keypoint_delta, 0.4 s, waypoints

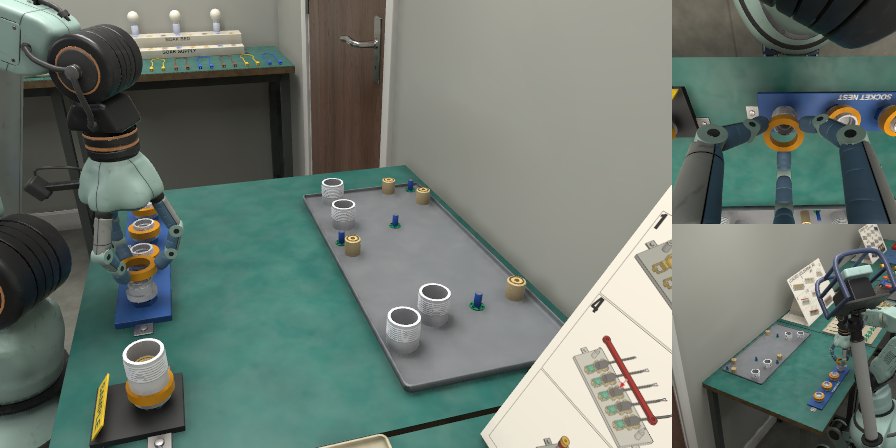R -258 373 608, 0 100 1, 26 -1 97, 40, tips 0 -28 146, 24 14 146, -25 15 146. Base. Camera 444, 0 46 89, 100 0 0

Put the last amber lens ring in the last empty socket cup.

R500507501503501514496501486t500509497i488494495m512493495 B500500500
